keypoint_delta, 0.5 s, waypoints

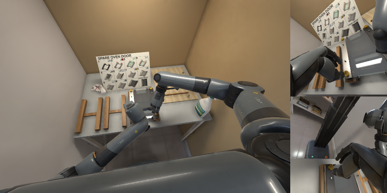R 84 653 355, 0 100 0, -45 1 -89, 27, tips 17 25 124, 25 68 125, 6 69 125, -13 40 67. L -80 654 330, 0 100 -1, 47 -1 -88, 26, tips 17 -26 124, 25 -68 125, 6 -68 124, -13 -40 66. Base. Camera 760, 0 82 57, 100 0 0

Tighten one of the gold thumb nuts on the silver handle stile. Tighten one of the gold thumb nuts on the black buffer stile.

R500520500t500500500i500500500r500500499 L500530495498500504502500496t500500500i500500500m500500500r500500500 B500500500
